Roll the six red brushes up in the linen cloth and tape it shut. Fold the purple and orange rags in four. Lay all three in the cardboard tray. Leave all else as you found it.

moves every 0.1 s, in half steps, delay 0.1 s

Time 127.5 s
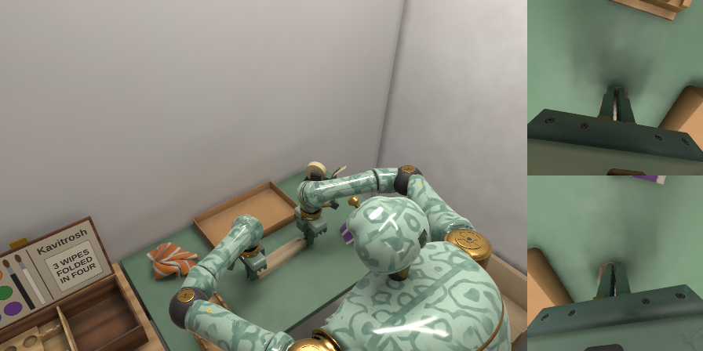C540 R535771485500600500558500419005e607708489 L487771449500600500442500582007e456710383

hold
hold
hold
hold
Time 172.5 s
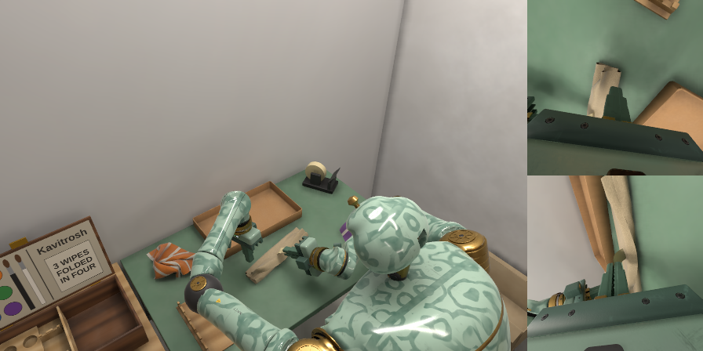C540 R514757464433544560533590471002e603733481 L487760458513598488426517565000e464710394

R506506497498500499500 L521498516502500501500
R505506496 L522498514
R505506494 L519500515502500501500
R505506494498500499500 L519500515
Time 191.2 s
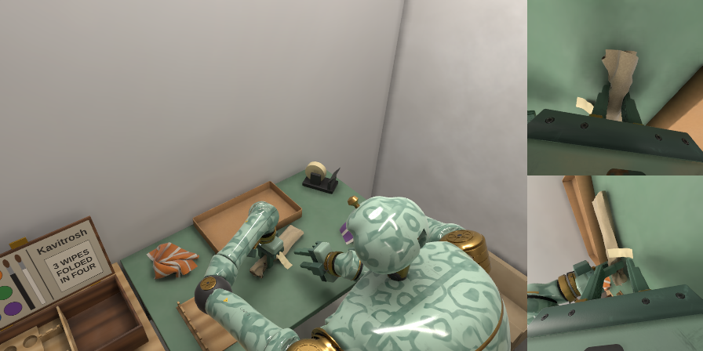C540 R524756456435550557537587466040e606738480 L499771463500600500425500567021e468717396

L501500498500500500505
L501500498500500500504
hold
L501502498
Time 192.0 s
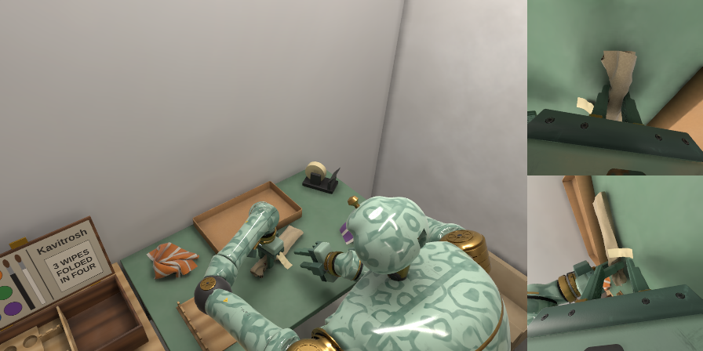C540 R524756456435550557537587466040e606738480 L499771463500600501425500567021e468717396

hold
hold
hold
hold
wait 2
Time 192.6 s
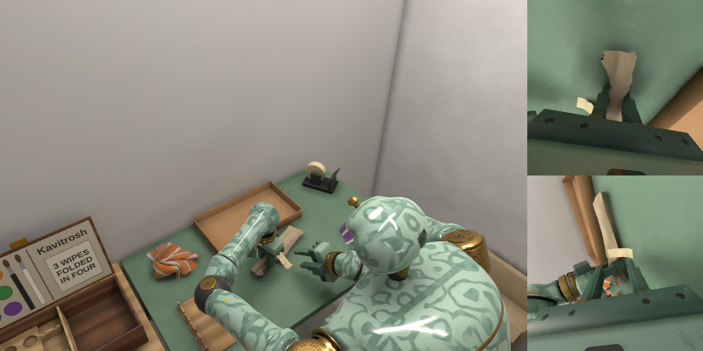C540 R524756456435550557537587466040e606738480 L499771463500600501425500567021e468717396

hold
hold
hold
hold
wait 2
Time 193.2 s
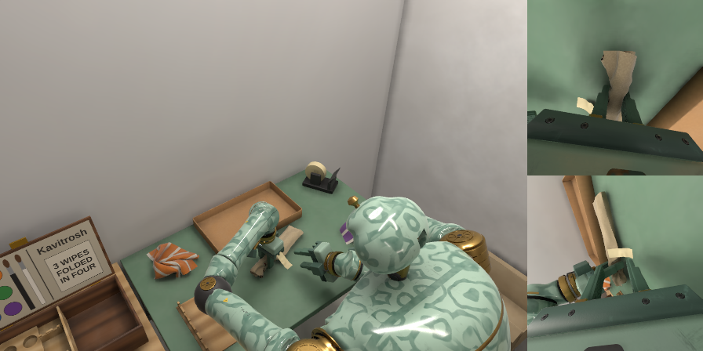C540 R524756456435550557537587466040e606738480 L499771463500600501425500567021e468717396

hold
hold
hold
hold
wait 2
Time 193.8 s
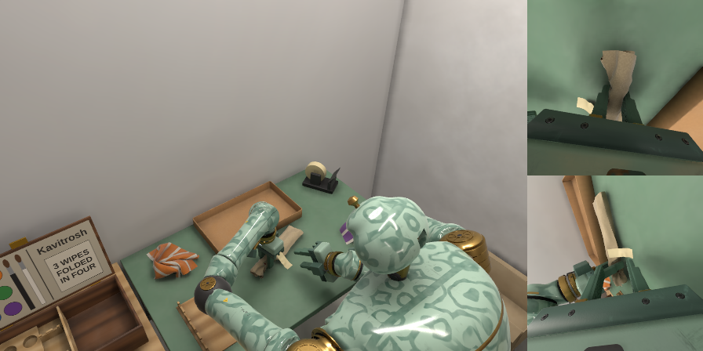C540 R524756456435550557537587466040e606738480 L499771463500600501425500567021e468717396

hold
hold
hold
hold
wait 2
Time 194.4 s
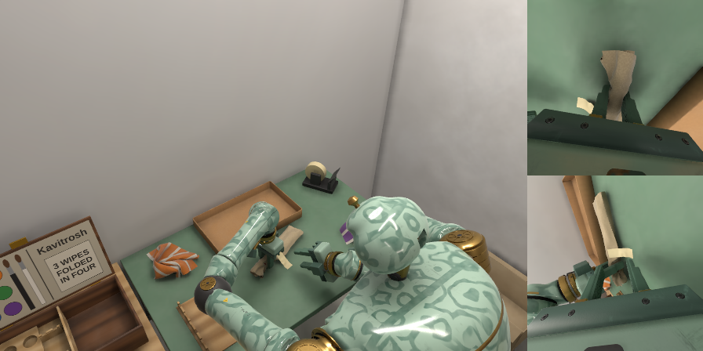C540 R524756456435550557537587466040e606738480 L499771463500600501425500567021e468717396

hold
hold
hold
hold
hold
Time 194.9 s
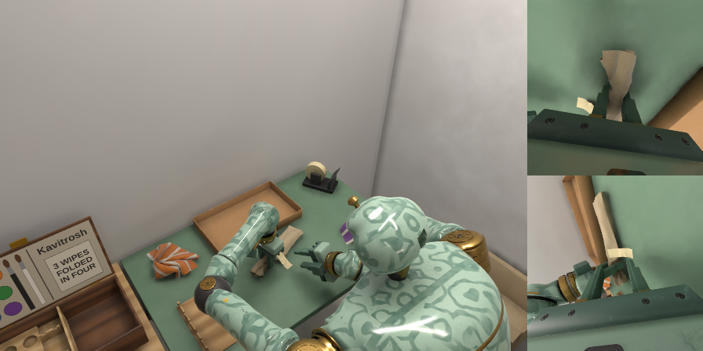C540 R524756456435550557537587466040e606738480 L499771463500600501425500567021e468717396

hold
hold
hold
hold
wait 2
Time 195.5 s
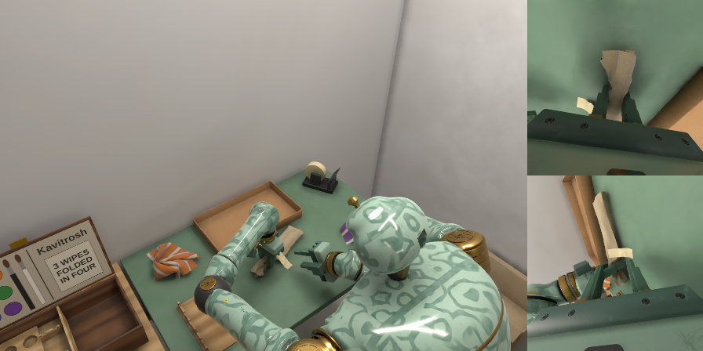C540 R524756456435550557537587466040e606738480 L499771463500600501425500567021e468717396

hold
hold
hold
hold
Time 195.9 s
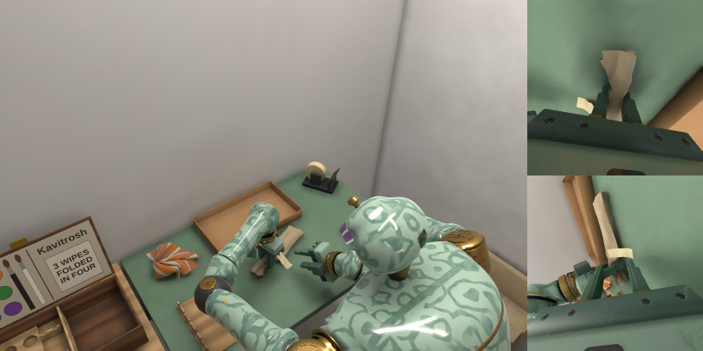C540 R524756456435550557537587466040e606738480 L499771463500600501425500567021e468717396

hold
hold
hold
hold
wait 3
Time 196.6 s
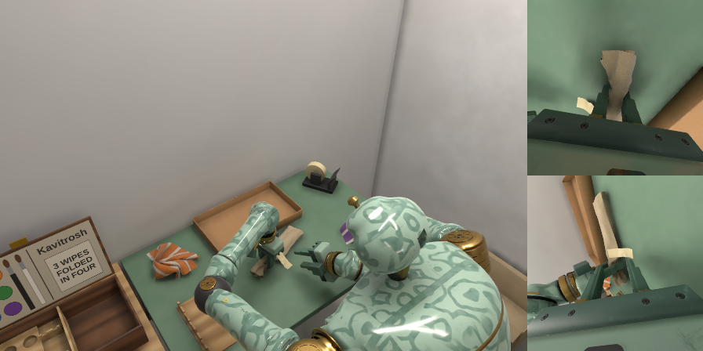C540 R524756456435550557537587466040e606738480 L499771463500600501425500567021e468717396

hold
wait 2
L501496498496500495507
L501490498491500491500
L503486499490500488500
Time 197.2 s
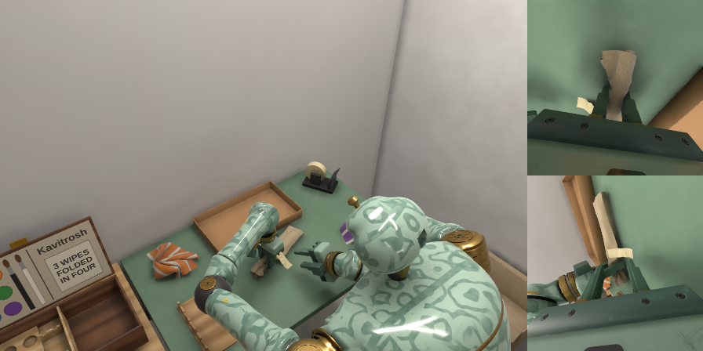C540 R524756456435550557537587466040e606739480 L499771462502600498425503566022e468716397

L503486499490500488500
L504488497490500488500
L502488496489500487500
L503488495487500486500
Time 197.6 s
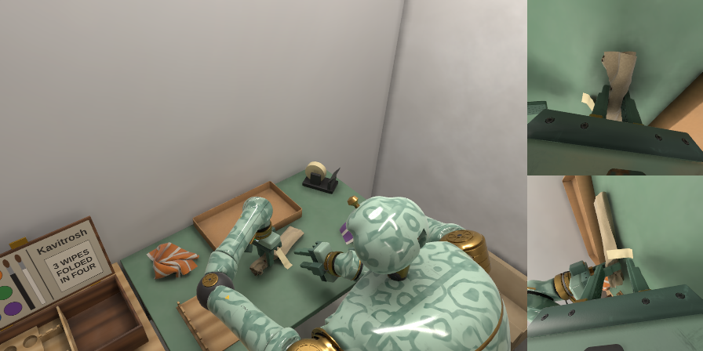C540 R524756456435550557537587466040e606739480 L500769462511599490426515566021e470715399

L505488496487500486500
L506488497488500485500
L505490496488500485500
L505490496488500485500
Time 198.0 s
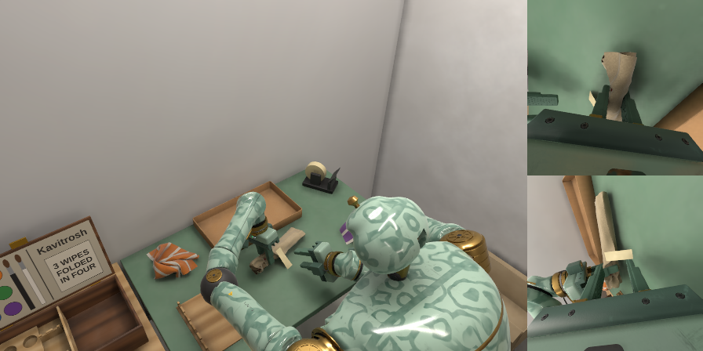C540 R524756456435550557537587466040e606739480 L501766461522596480429530563021e472714401

L505490496488500485500
L504490497485500485500
L504490497487500486500
L504492497493500492500
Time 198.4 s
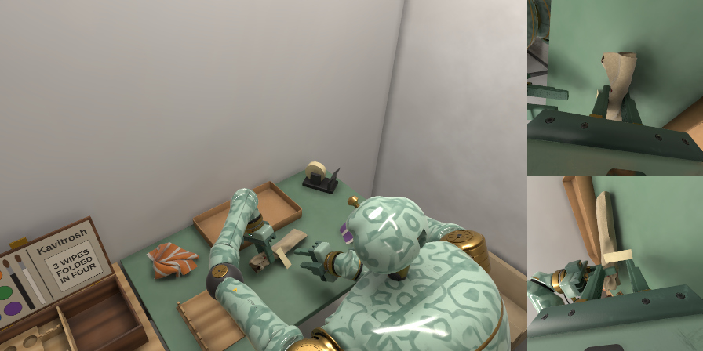C540 R524756456435550557537587466040e606739480 L501765461533590471433544559021e477713405

hold
L499498497500500500507
hold
hold
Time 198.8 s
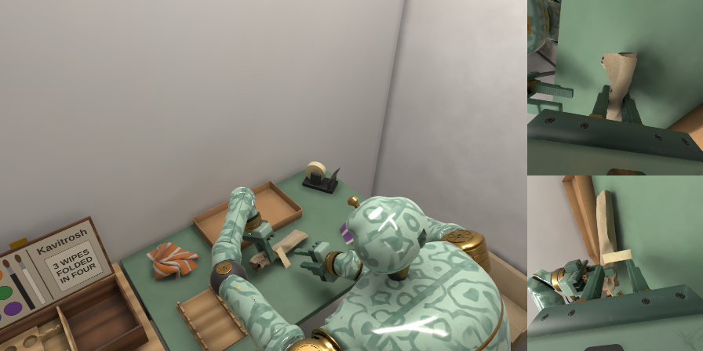C540 R524756456435550557537587466040e606738480 L502764460535588469434547559021e477713405

L500498500
hold
hold
hold
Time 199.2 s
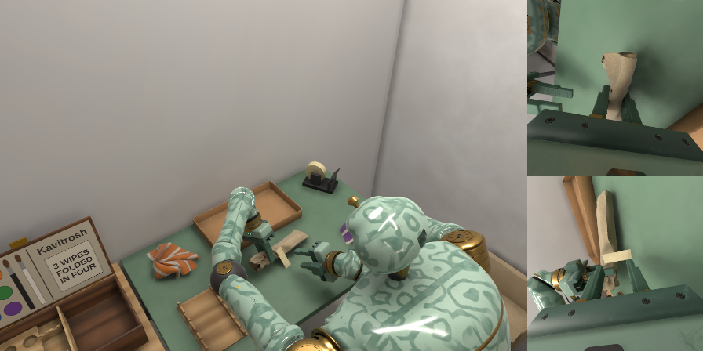C540 R524756456435550557537587466040e606738480 L502764460535588469434547559021e477713405

hold
hold
hold
hold
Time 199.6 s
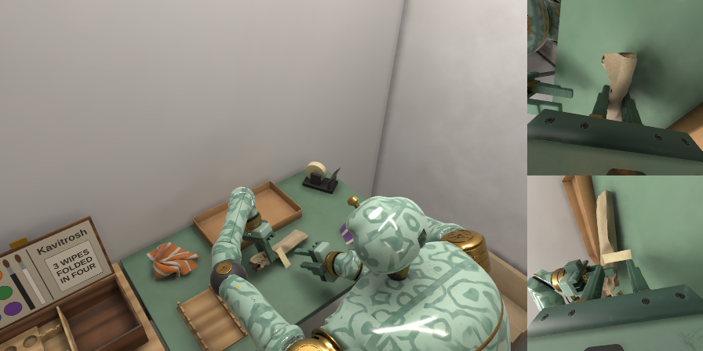C540 R524756456435550557537587466040e606738480 L502764460535588469434547559021e477713405

hold
hold
hold
hold
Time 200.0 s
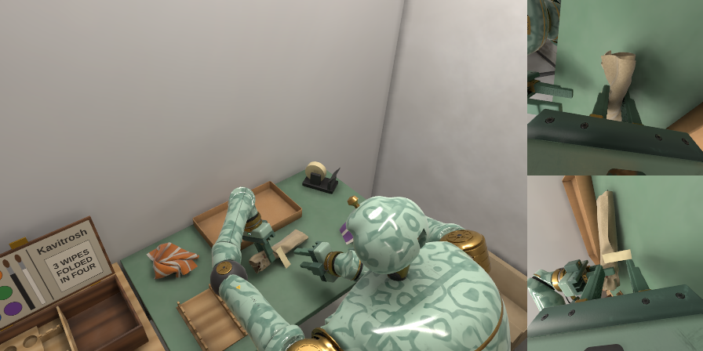C540 R524756456435550557537587466040e606738480 L502764460535588469434547559020e477713405

L500498500500500500507
hold
hold
L501498498
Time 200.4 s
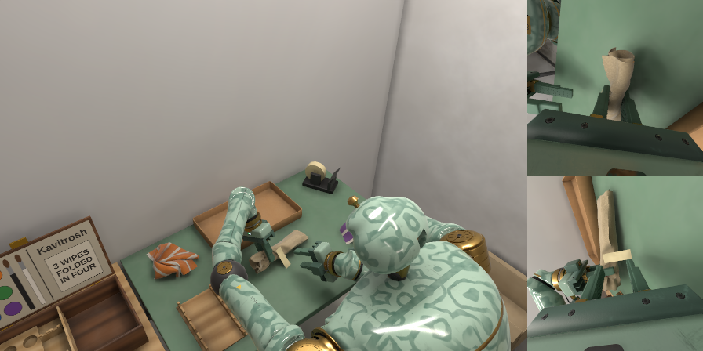C540 R524756456435550557537587466040e606738480 L501764461535588469434547559020e477713405

hold
hold
hold
hold
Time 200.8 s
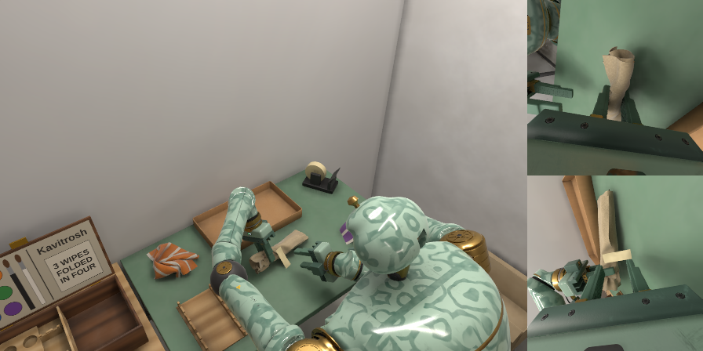C540 R524756456435550557537587466040e606738480 L502764460535588469434547559020e477713405

hold
hold
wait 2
L505496496
L508494493
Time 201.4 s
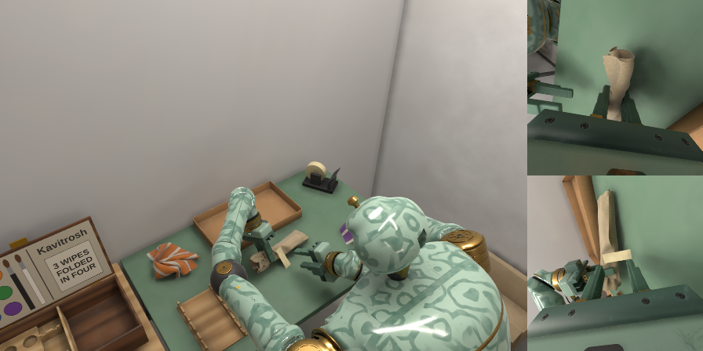C540 R524756456435550557537587466040e606738480 L502764460535588469434547559020e477713405

L506492492
L508492493
L507490495
L505488496
